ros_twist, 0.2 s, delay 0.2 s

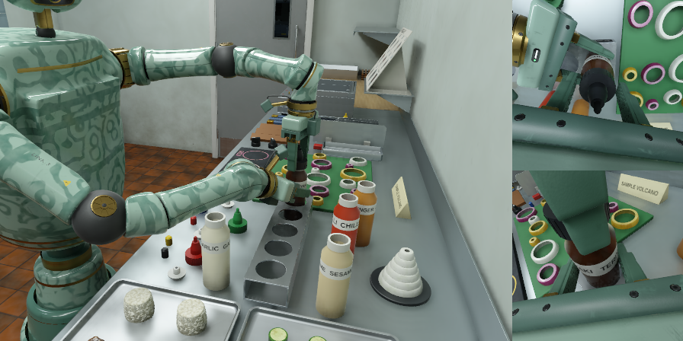R 601 154 967, 45 79 -40, 87 -50 0, 52. L 599 152 1043, 0 0 -100, 25 97 0, 57. Base. Camera 716 -713 1387, -23 89 -39, 97 26 2

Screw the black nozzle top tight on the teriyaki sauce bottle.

right_twist: {linear: {x: 0.000, y: 0.000, z: 0.000}, angular: {x: 0.00, y: 0.00, z: 0.00}}
right_gripper: {position: 0.047}
left_twist: {linear: {x: -0.004, y: 0.000, z: -0.002}, angular: {x: 0.00, y: 0.00, z: 1.96}}
left_gripper: {position: 0.057}
cmd_vel: {linear: {x: 0.000, y: 0.000}, angular: {z: 0.00}}
